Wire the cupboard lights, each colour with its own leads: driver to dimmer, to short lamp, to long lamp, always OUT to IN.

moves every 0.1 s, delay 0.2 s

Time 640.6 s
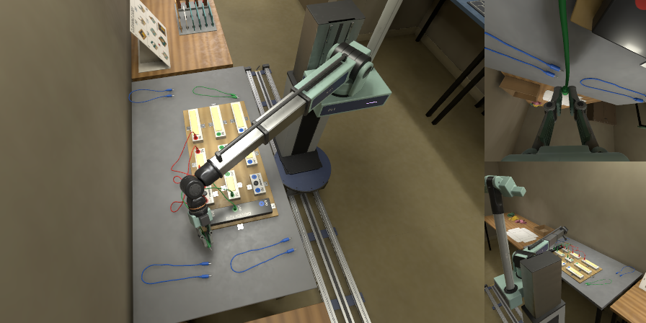C558 R465744322517578439579526555012e475697374

R506471548500481519500
R507474550500481519500
R508478551500481519500
R508480553500482520500
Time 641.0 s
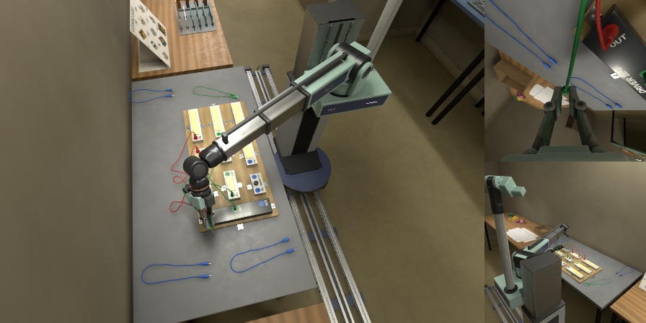C558 R467734336513581442559541570012e480687386

R508483554500482520500
R508485554500481520500
R508487555500481519500
R508490555500481519500
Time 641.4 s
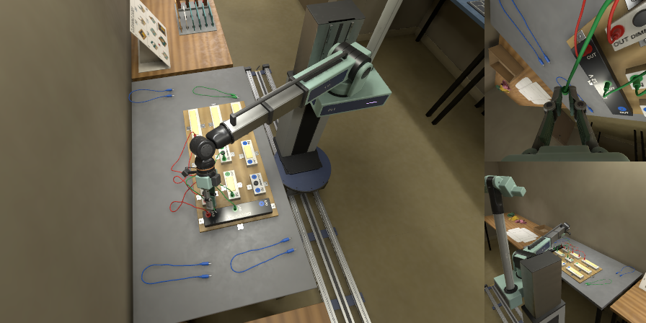C558 R469728353506583444534551579012e487680401

R509492556500481519500
R509493556500481520500
R509495556500481520500
R509496556500481520500
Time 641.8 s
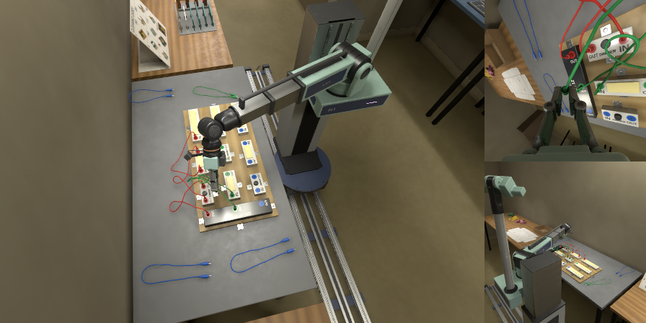C558 R472724370500583445506555583012e494678417

R509498556500481520500
R509499556500482520500
R509502556500482520500
R510503556500481520500
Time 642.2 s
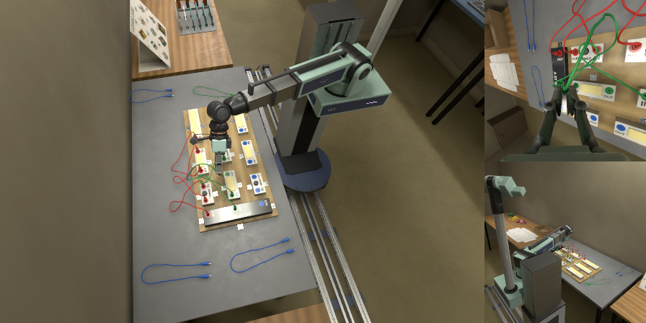C558 R475723388494583444477553582012e502677433

R510506556500481519500
R510507556500481519500
R510509556500481520500
R509511555500481520500
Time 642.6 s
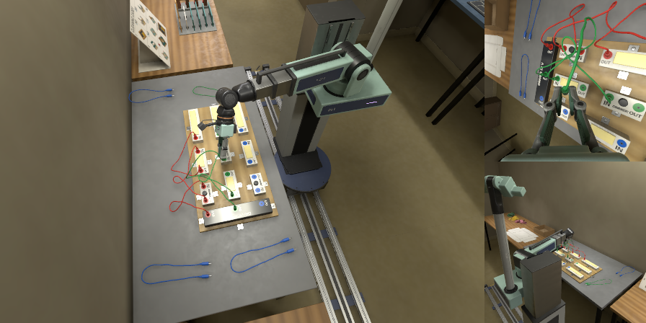C558 R478724405488581442451546574012e509680450

R509515555500481520500
R509519553501482520500
R509523551501482520500
R509527549501481520500
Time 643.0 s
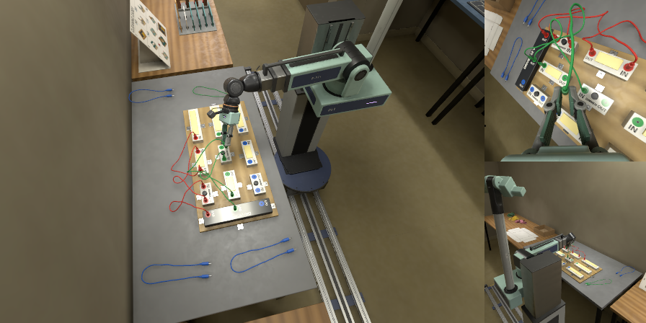C558 R482728422483577439428533562012e516685466

R508533544500481520500
R508538538500481519500
R506540528500483518500
R502538518500486515500
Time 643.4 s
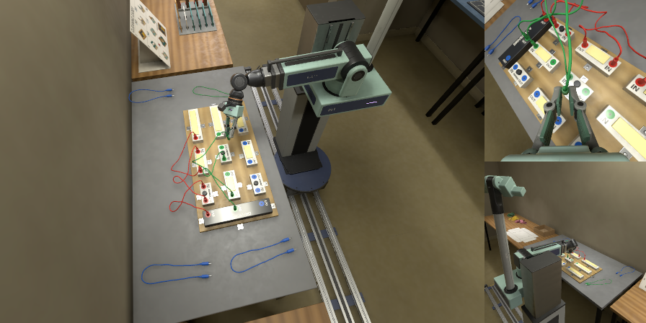C558 R485738439479573435411513543012e521694479

R491530504501491510500
R480521493501495506500
R471512485
R468507483
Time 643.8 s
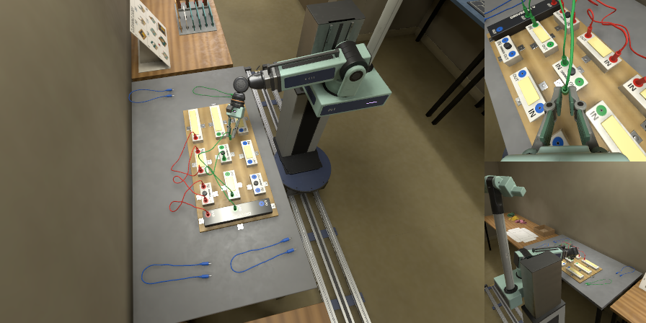C558 R484748442478570432405501533012e520703483

R476503487
R486501492
hold
hold
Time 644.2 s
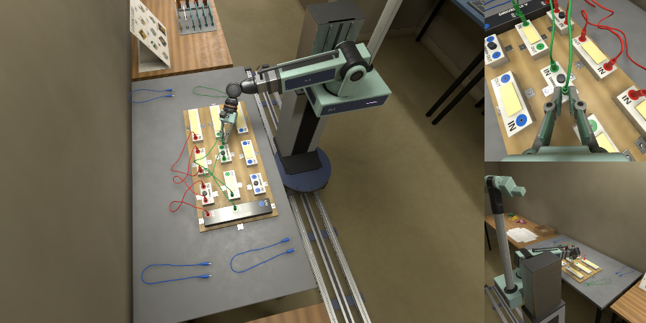C558 R475750438478570433405500531012e512705479

hold
hold
hold
hold
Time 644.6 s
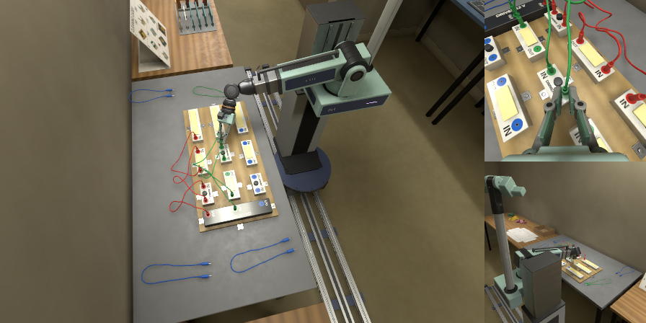C558 R475750437477570433405500531012e512705479

hold
hold
hold
hold
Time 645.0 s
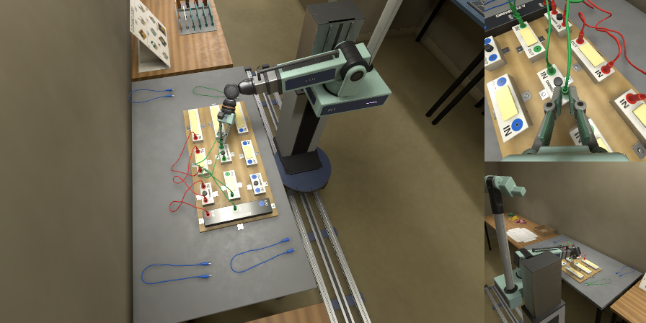C558 R475750437477570433405500532012e512705479

R500502500
R500504501
R500506501
R500506501
R500506500
R500505500
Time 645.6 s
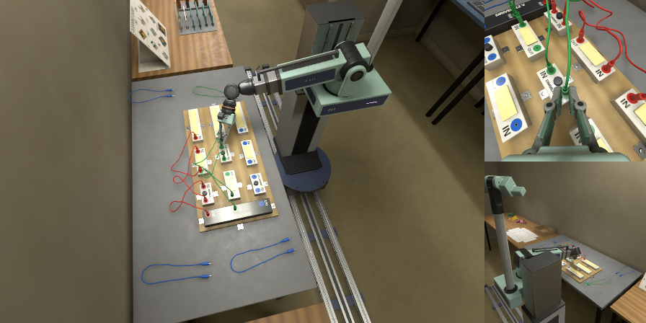C558 R475751438477570433405500532012e512706479

hold
R500502500
hold
hold
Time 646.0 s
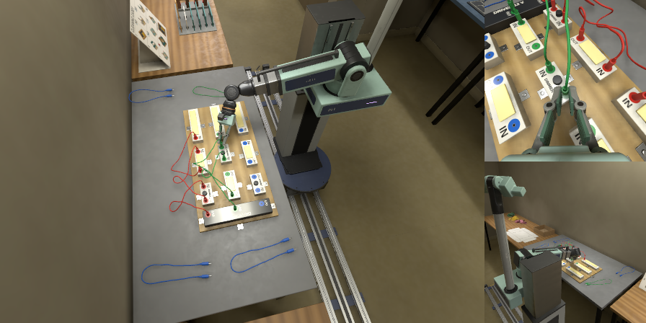C558 R475753438477570432405500532012e512707479

R500504500
R500507500
R500510500
R500512500
R500512500
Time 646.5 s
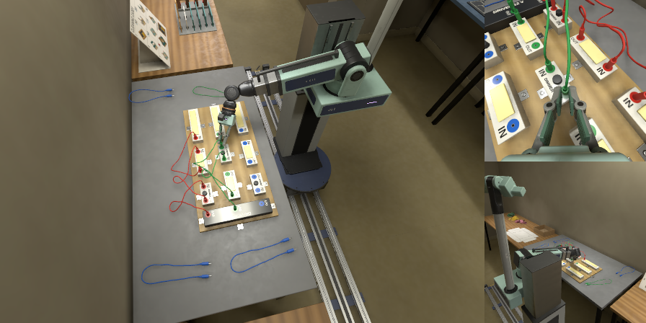C558 R475754438477570432405500532012e512708479

R500513499
R500513499
R500513499
hold
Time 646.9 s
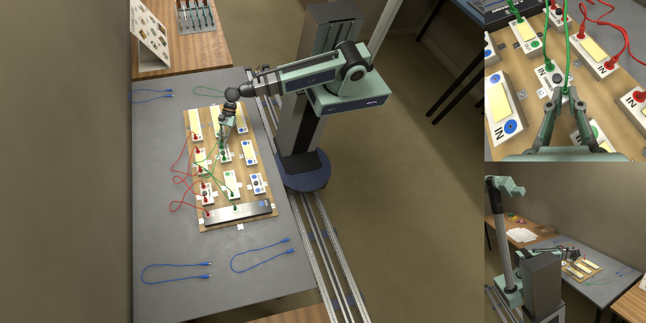C558 R475756438477569431405500532012e512710480

hold
hold
hold
R500503500
R500499500
